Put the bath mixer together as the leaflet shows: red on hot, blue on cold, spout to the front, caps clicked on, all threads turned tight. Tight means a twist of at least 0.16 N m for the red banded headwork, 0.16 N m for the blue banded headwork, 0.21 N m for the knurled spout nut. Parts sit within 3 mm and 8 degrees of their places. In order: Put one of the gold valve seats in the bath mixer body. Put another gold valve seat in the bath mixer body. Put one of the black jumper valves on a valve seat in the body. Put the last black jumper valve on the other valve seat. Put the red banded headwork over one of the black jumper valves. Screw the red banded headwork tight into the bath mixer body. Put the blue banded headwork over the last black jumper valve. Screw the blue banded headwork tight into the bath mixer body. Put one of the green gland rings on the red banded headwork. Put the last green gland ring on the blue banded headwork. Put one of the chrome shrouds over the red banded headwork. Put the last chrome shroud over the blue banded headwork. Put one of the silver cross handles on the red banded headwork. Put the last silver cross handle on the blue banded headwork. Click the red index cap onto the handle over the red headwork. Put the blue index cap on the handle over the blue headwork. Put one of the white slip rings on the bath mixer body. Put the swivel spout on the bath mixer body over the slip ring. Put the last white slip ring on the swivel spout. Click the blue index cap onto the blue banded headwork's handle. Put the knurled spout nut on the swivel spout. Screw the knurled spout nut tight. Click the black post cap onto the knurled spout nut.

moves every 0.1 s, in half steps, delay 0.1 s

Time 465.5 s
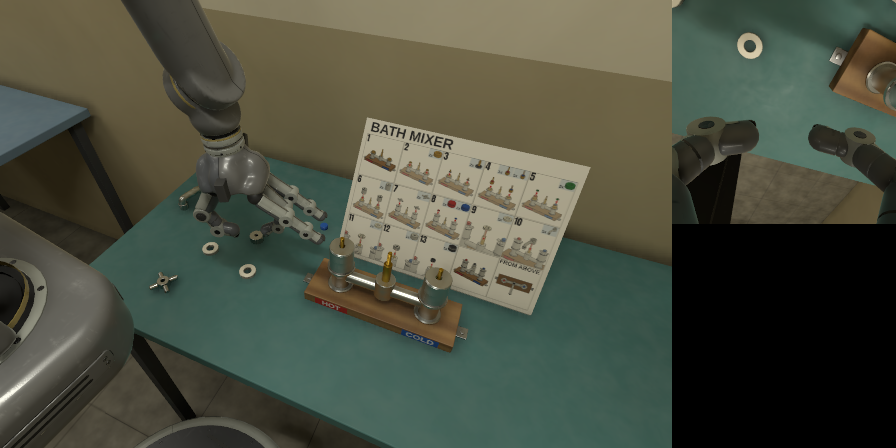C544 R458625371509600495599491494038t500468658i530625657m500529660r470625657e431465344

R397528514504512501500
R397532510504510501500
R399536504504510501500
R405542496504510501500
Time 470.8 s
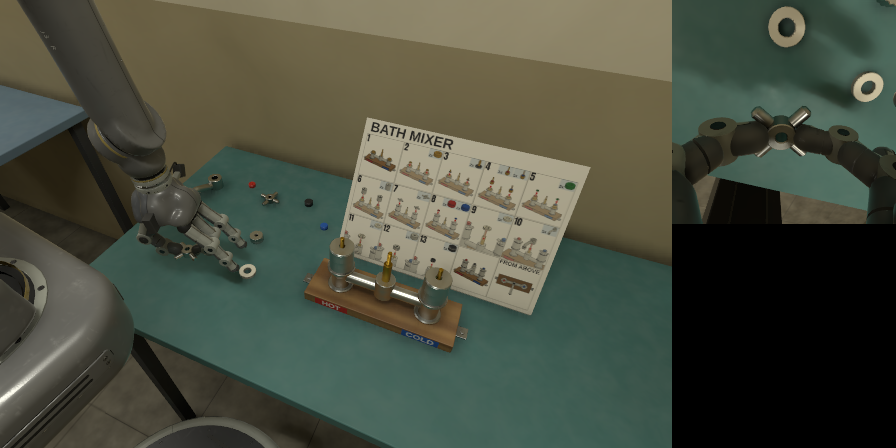C544 R431644378508600500600492497017t500476658i530596675m500517660r470595677e417478362

R592452511500480500500e583468454
R594454508500482500500
R590454502500482500500
R590454496500482500500
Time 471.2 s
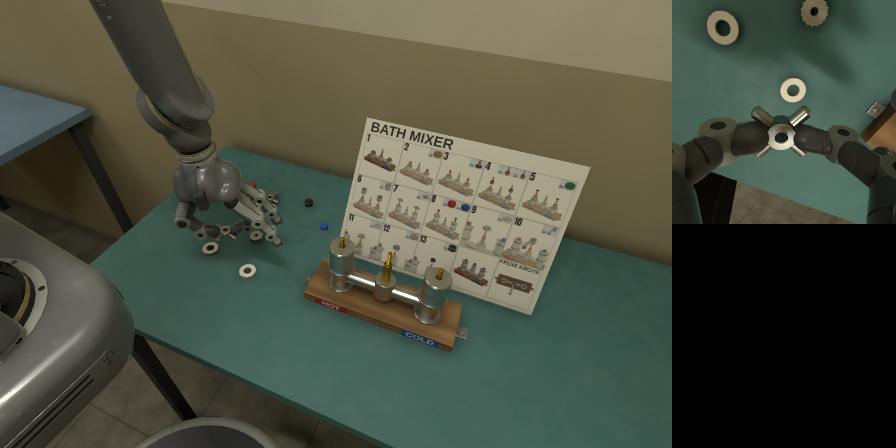C544 R451634380508600501599492513017t500476658i530595676m500517660r470595677e434471351

R594456493500484500500
R595456489500486500500
R593458484500486500500
R593462479500486500500
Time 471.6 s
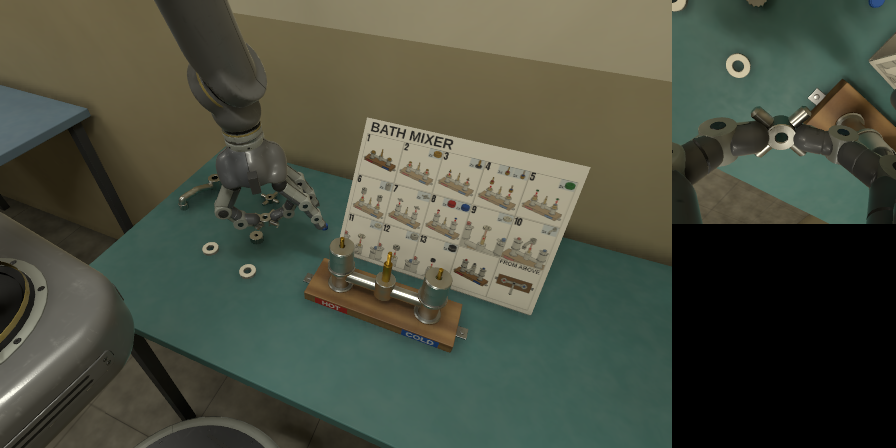C544 R475622378507600503596492527017t500476658i530595676m500517660r470595677e450465335

R594466475498488499500
R594470471498490499500
R586478470500492500500
R573490469
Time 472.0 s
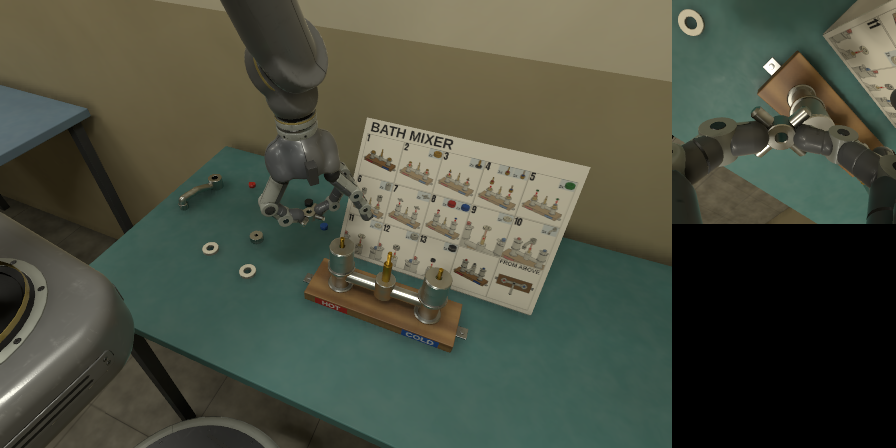C544 R496615372507600503593492536017t500476658i530595676m500517660r470595677e459464326

R554502474500498500500
R532510485
R514510493
hold
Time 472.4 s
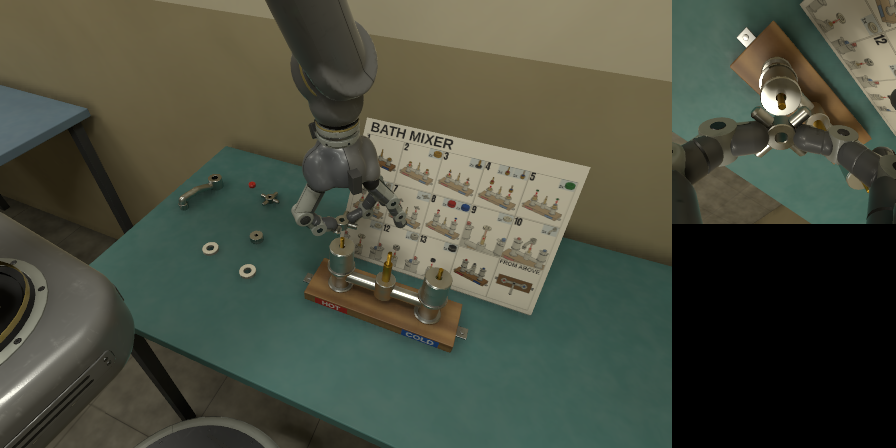C544 R506616367507600503592493537017t500476658i530595676m500517660r470595677e464466324

hold
hold
R499506502
R499512502
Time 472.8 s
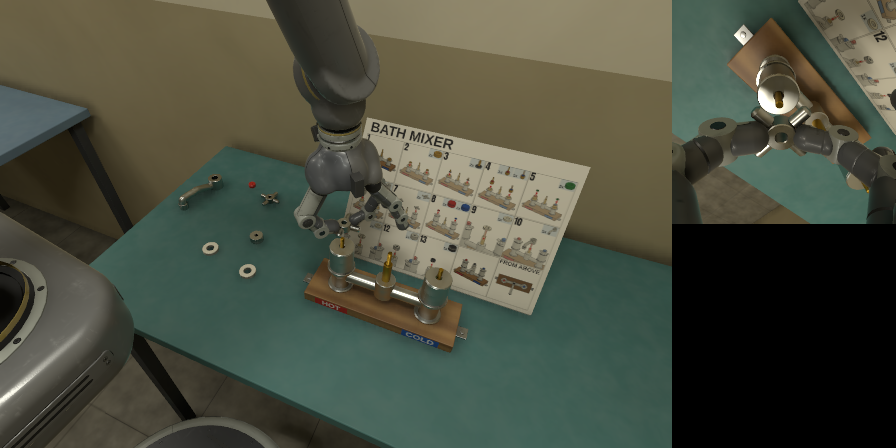C544 R506616367507600503592492537017t500476658i530595676m500517660r470595677e463466324

R500520506
R498524510502500501500
R497524507
R497520503
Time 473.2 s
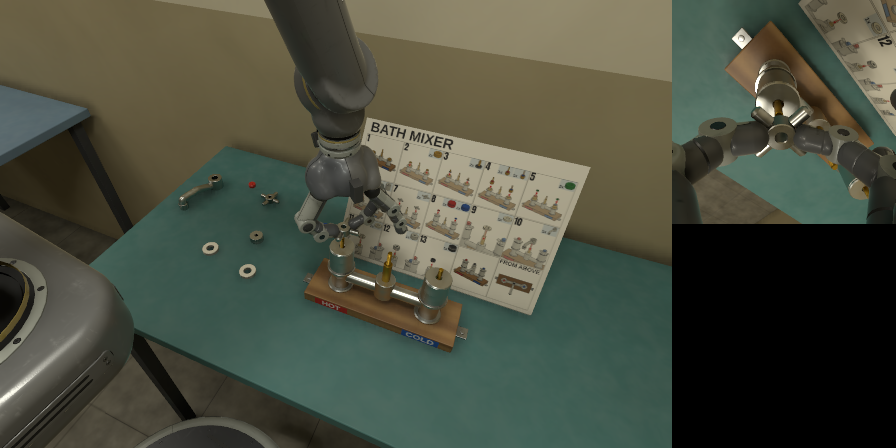C544 R506620369507600503592492537017t500476658i530595676m500517660r470595677e466468326

R497516501
R500516500
R500520500
R500524500
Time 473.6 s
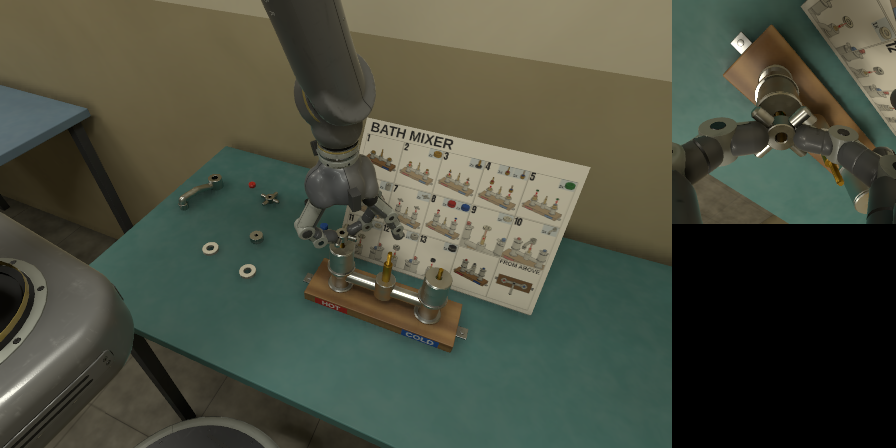C544 R506625369507600504592492537017t500476658i530595676m500517660r470595677e469471330

R500520500
R500514500
hold
hold
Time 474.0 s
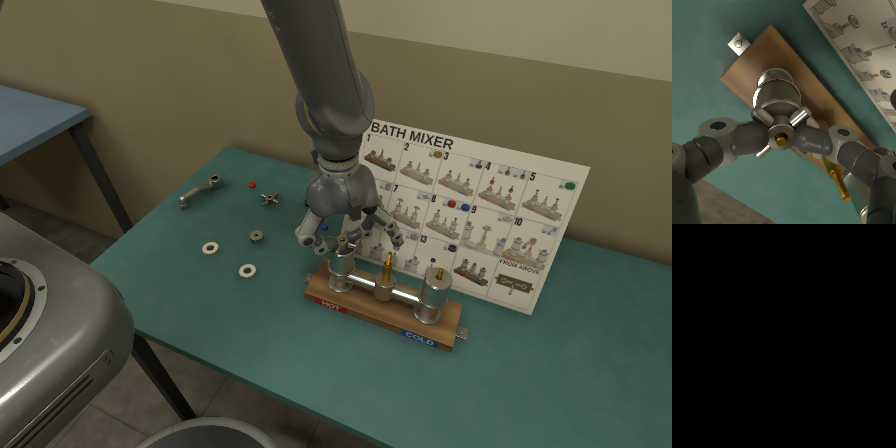C544 R506629369507600504592492537017t500476658i530595676m500517660r470595677e470473331

hold
R500500500499498502500t500503498m500494497
Rt500499500m500499500
R500500500500500500500t500498500m500501500
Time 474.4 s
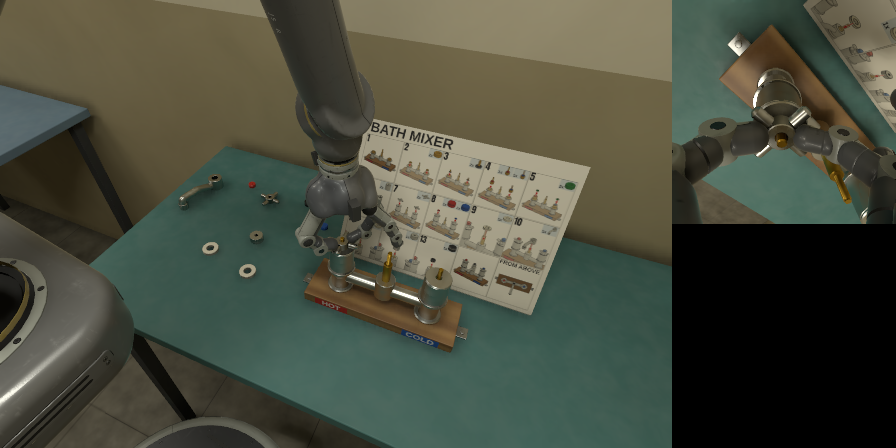C544 R506629369506600504592493538018t500476658i530595676m500517660r470595677e470473331

Rt500497500m500503500
Rt500497500m500504500
Rt500493500i500509496m500509500r500509496
Rt500495500i500517491r500517491
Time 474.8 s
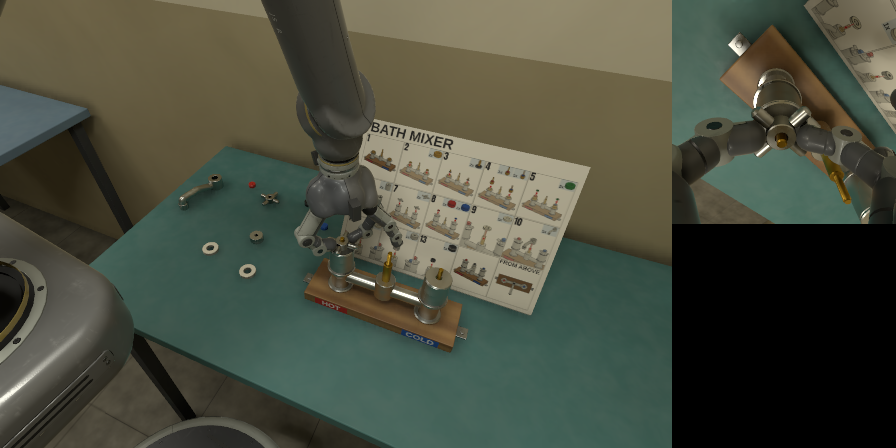C544 R506629369506600504592493538025t500473658i530595676m500521660r470595676e470473331

Rt500498500i500517490r500517490
Ri500516489m500502500r500514491
Ri500515489r500511492
Rr500511491
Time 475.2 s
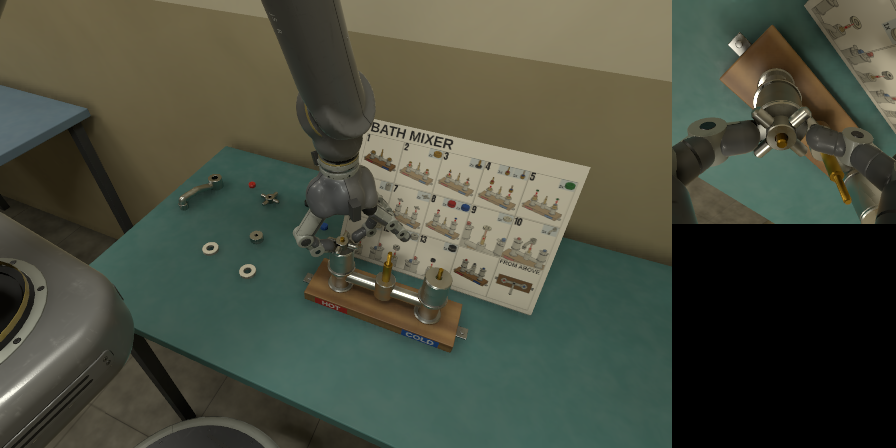C544 R506629369506600504592493538035t500470658i530614665m500528660r470614666e470473331

Ri500507494
hold
Rr500505496
hold
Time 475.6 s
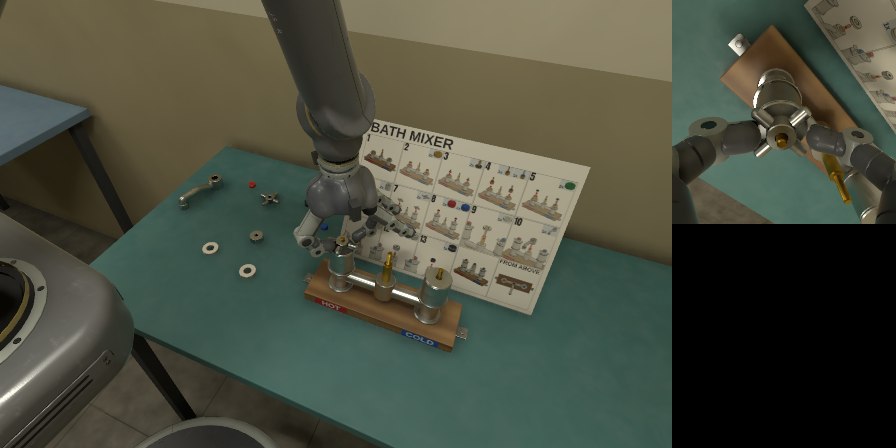C544 R506629369506600504592493538034t500470658i530623658m500528660r470620661e470473331

R500494500i500501499
R500482500
R498474499
R494470498
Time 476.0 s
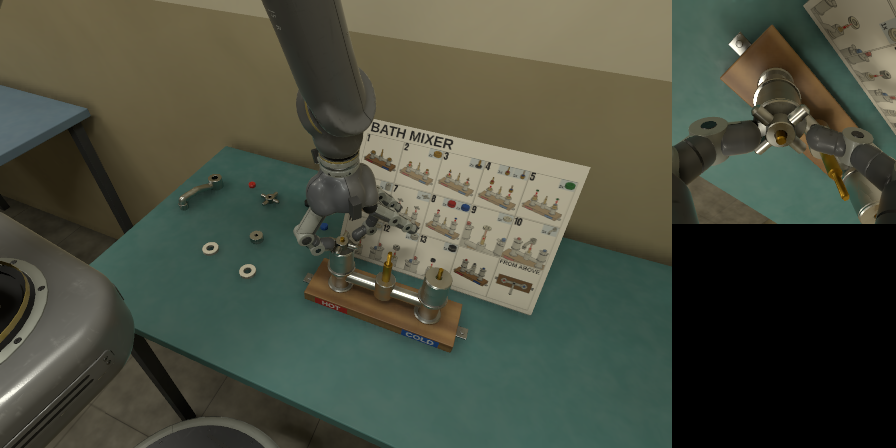C544 R506627369506600504592493538034t500470658i530624657m500528660r470624657e469471329

R479472498500496500500e485480479
R457478500500490500500e477478482
R436488504500486500500t500499500m500501500e468480498
R417498514500478500500e464486509
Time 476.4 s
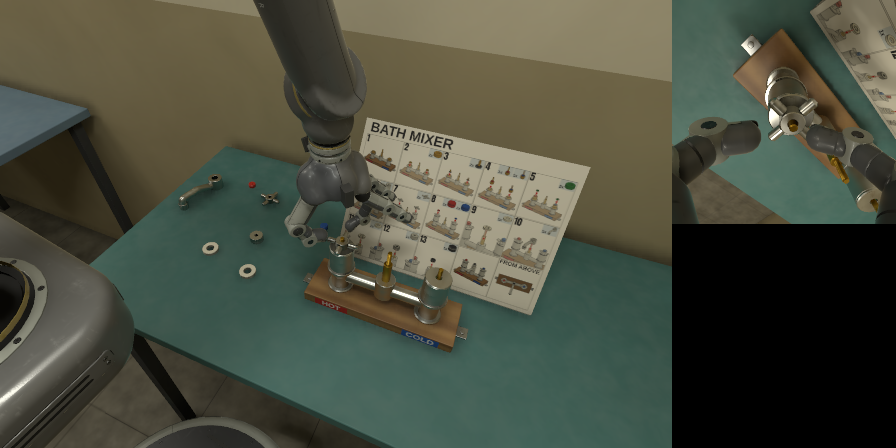C544 R501622369506600504591493541034t500470658i530625657m500528660r470624657e465468326

R410510524500472500500e468494521
R414518536500466500500
R422526548499464502500
R431532558499462502500
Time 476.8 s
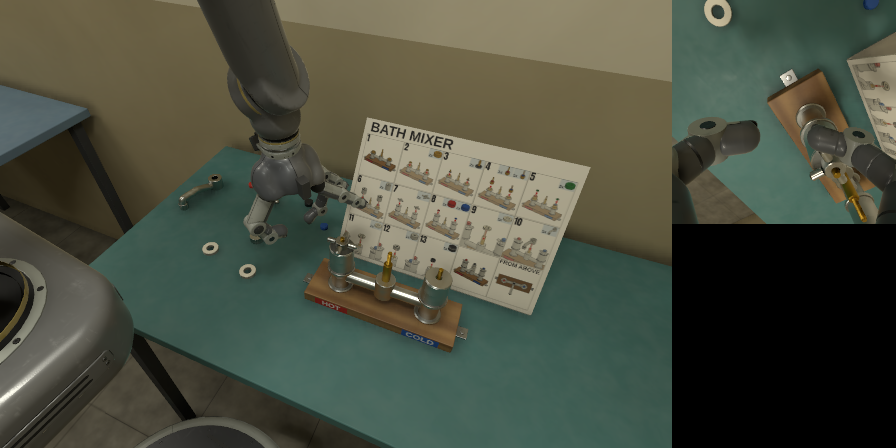C544 R479624376506600506578492562036t500469658i530625657m500529660r470624657e457467334

R443536567500460500500
R452538576500460500500
R461538579500460500500
R470538580500458500500
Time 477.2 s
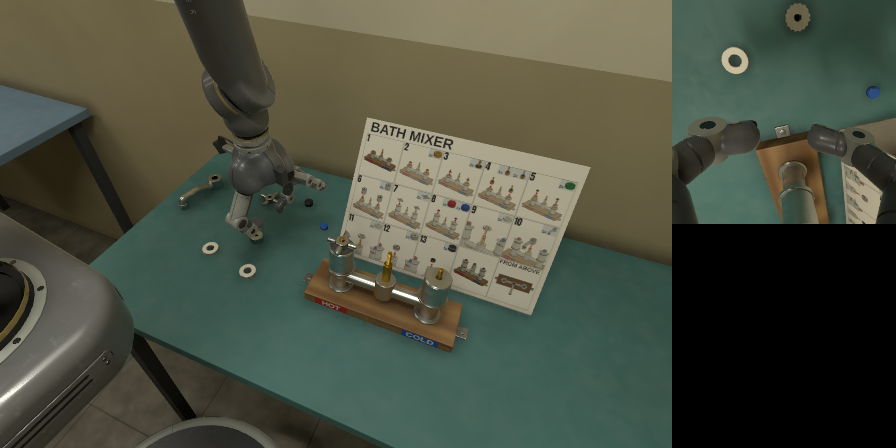C544 R467632391503600506555493583036t500469658i530625657m500529660r470624657e456475347

R476538581503458499500
R481538585503460499500
R484536586502460501500
R488534588502458501500
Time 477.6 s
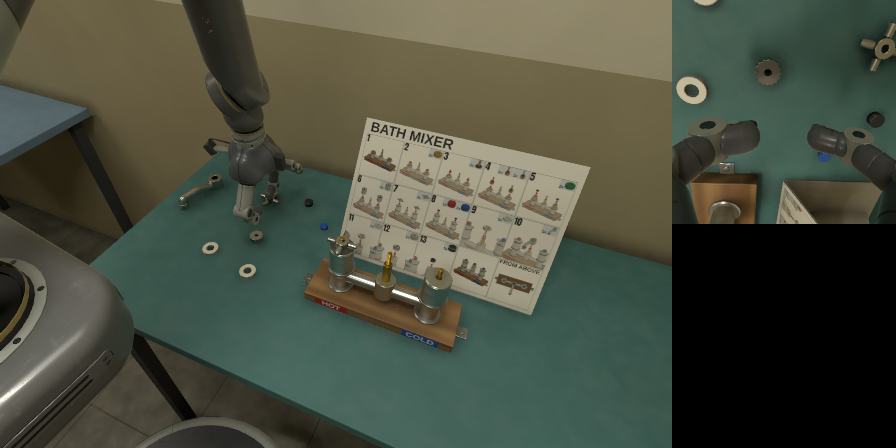C544 R462641410502600507526493596036t500469658i530625657m500529660r470624657e460488358

R493534586503458499500
R493534586503460499500
R494532579503462499500
R496528568503468499500
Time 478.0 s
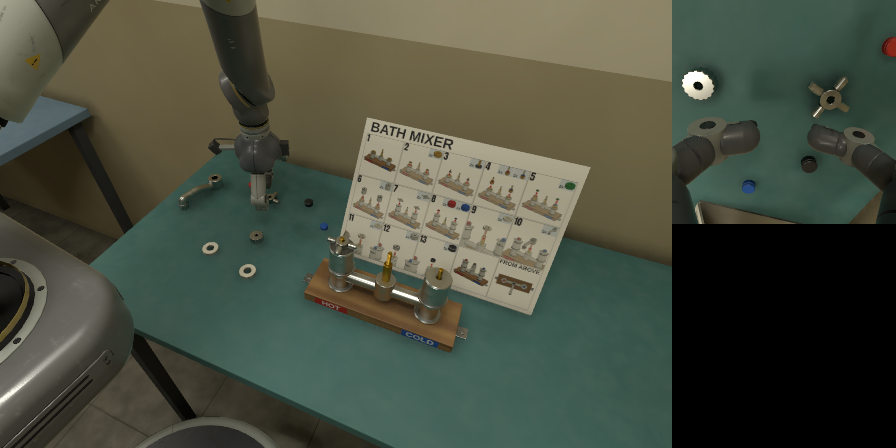C544 R460649430499600507493493600036t500469658i530625657m500529660r470624657e464502367

R498522549502476501500
R497518529502484501500
R499514513
R499506504503498499500
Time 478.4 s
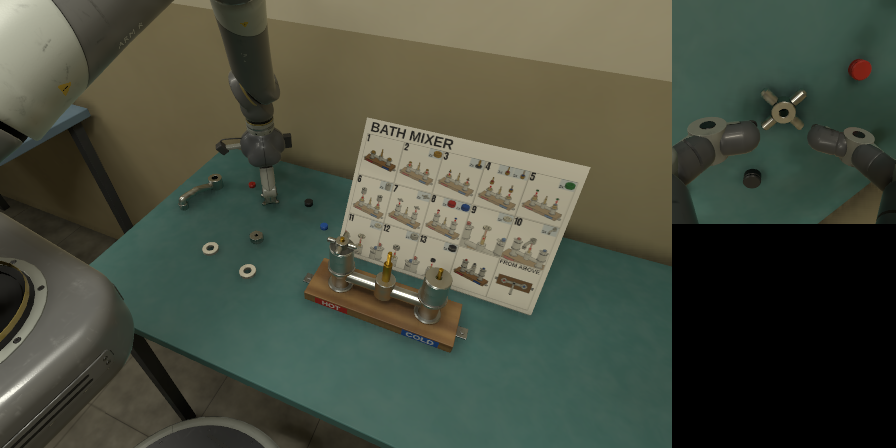C544 R460654439498600507477493597036t500469658i530625657m500529660r470624657e466510370

hold
hold
hold
R500508500
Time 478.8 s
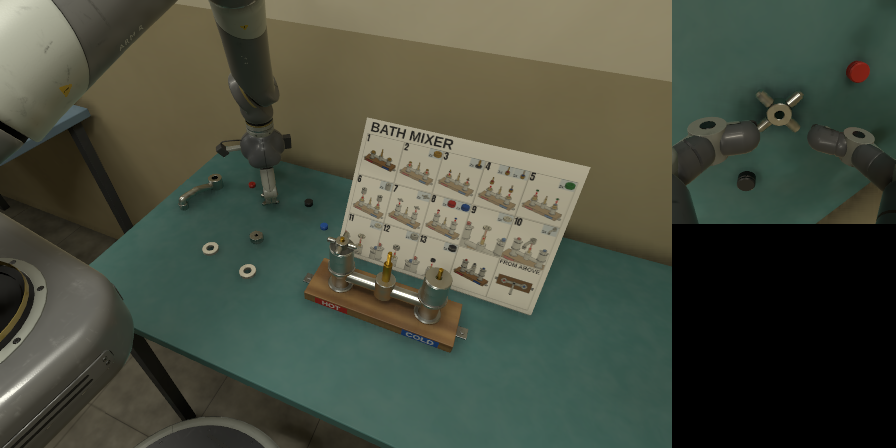C544 R459654439498600508476492597036t500469658i530625657m500529660r470624657e465510370

R500518500
R500530500
R500536500
R498532499
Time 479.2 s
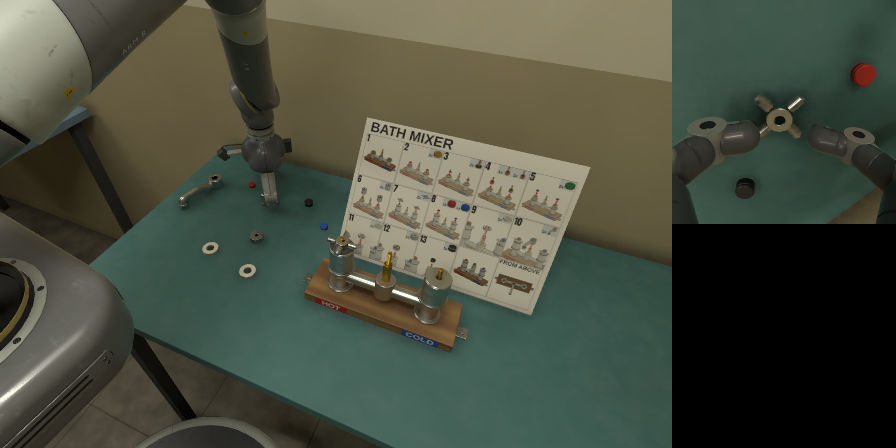C544 R459659439498600508476492597036t500469658i530625657m500529660r470624657e465515372

R500520500500500500500
R500510500
hold
hold
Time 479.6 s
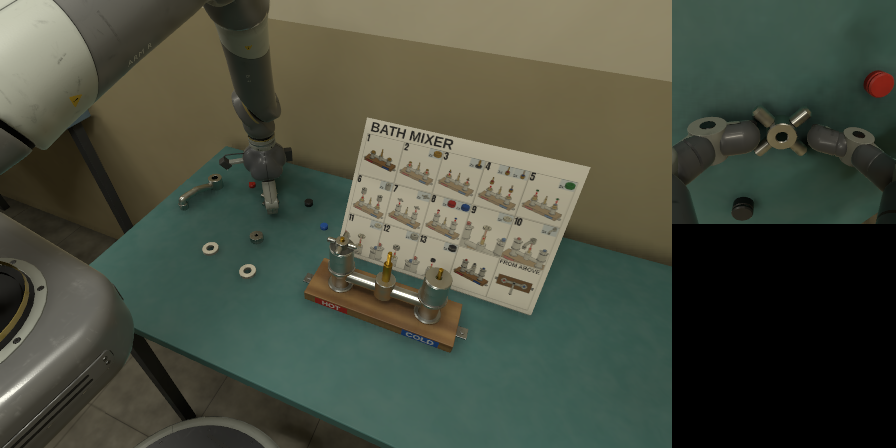C544 R459663440498600508477492597036t500469658i530625657m500529660r470624657e465517373

Rt500505500m500495500
hold
Rt500505500m500495500
Rt500503500m500495500
Rt500502500m500495500
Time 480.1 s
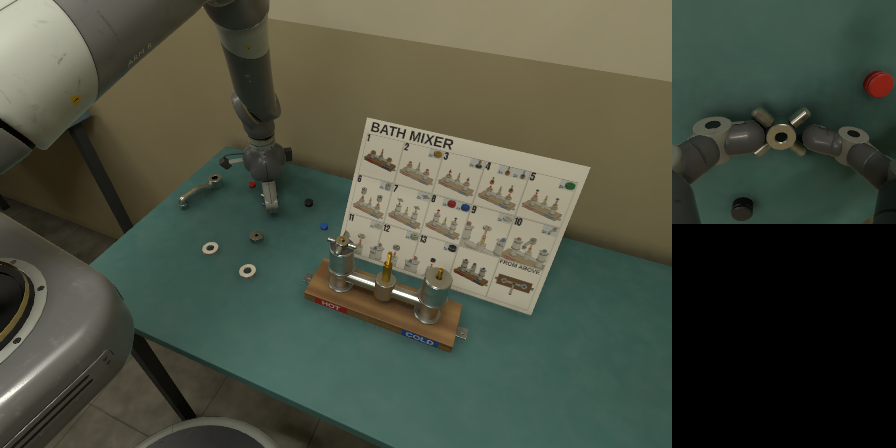C544 R459663440498600508476492597027t500474658i530625657m500524660r470624657e465517373

Rt500503500m500495500
Rt500503500m500495500
Rt500499500m500495500
Rt500501499i500499502m500496498r500499501
Rt500504497i500496504m500492495r500495504
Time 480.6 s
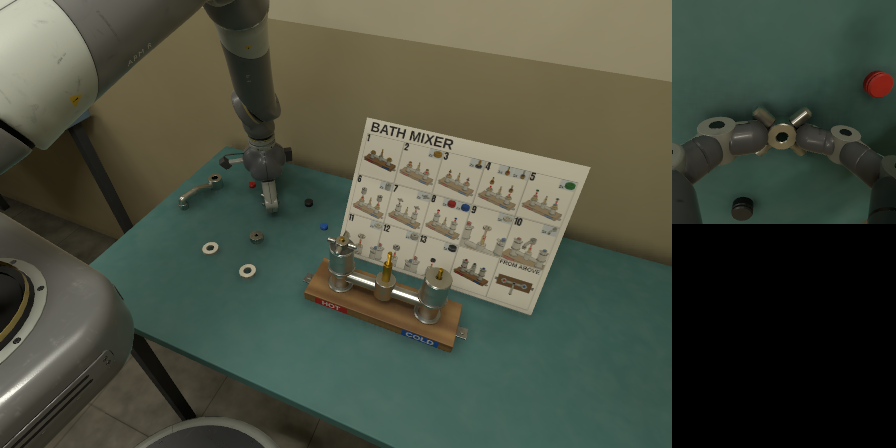C544 R459663440498600508476492597020t500475658i530625657m500519661r470624657e465517373

Rt500507496i500493506m500490493r500493506
Ri500493506m500490495r500493506
Rt500508497i500492506m500490495r500492506
Ri500492506m500490496r500492506
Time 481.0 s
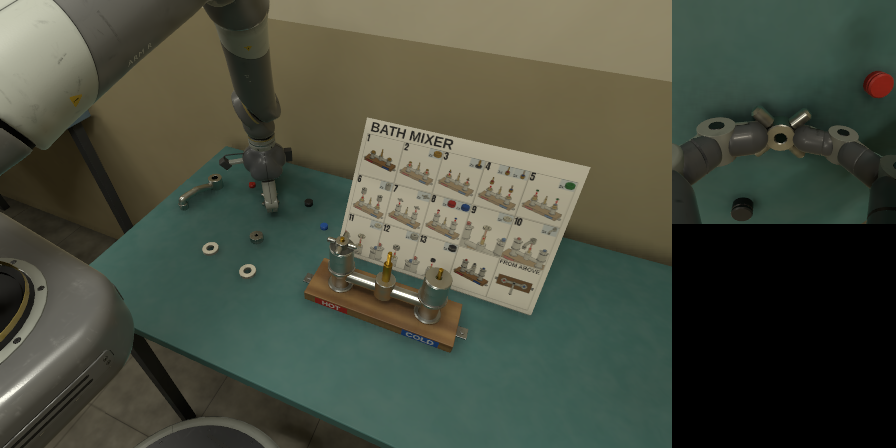C544 R459663440498600508476492597018t500476657i530618662m500517659r470618663e465517373

Ri500492506r500492506
Ri500492505r500492505
R500494500i500492505m500489495r500493505
R500486500i500492505r500496502
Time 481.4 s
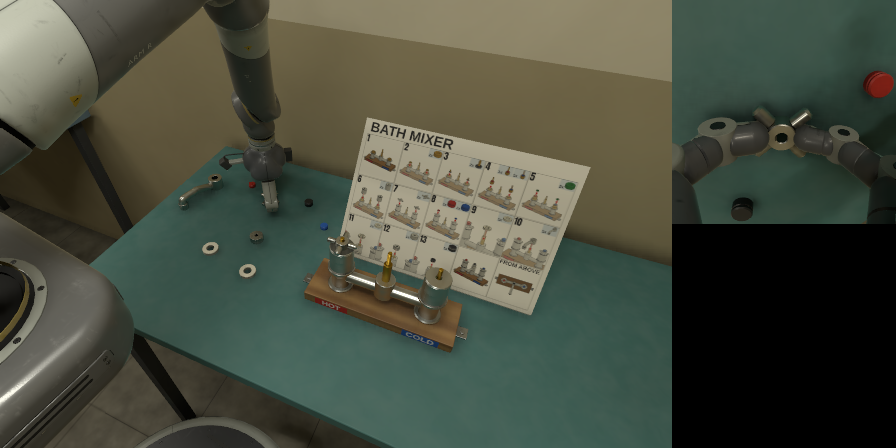C544 R459663440498600508476492597018t500476657i530608669m500518660r470608670e465517373

R501478498i500492505r500496502
R500472496i500493504r500501499
R500460485500504500500
R498448467500508500500e505446472
